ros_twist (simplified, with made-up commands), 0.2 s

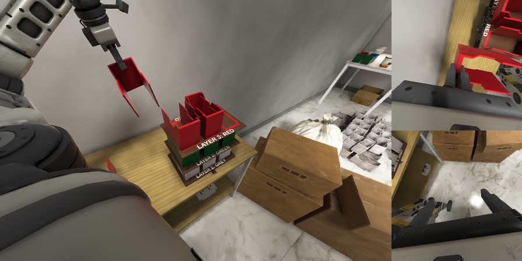R 266 -362 405, 37 14 -92, 36 -93 0, 110. L 329 552 500, 25 13 -96, -31 -93 -20, 8. Base. Head 38 43. Camera 105 51 642, 58 45 -68, 62 -79 0

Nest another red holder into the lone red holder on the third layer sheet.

right_twist: {linear: {x: 0.000, y: 0.000, z: 0.000}, angular: {x: 0.00, y: 0.00, z: 0.00}}
right_gripper: {position: 0.110}
left_twist: {linear: {x: 0.024, y: -0.022, z: 0.007}, angular: {x: -0.01, y: 0.03, z: 0.02}}
left_gripper: {position: 0.000}
cmd_vel: {linear: {x: 0.000, y: 0.000}, angular: {z: 0.00}}
head: {pan: 0.00, tilt: 0.00}
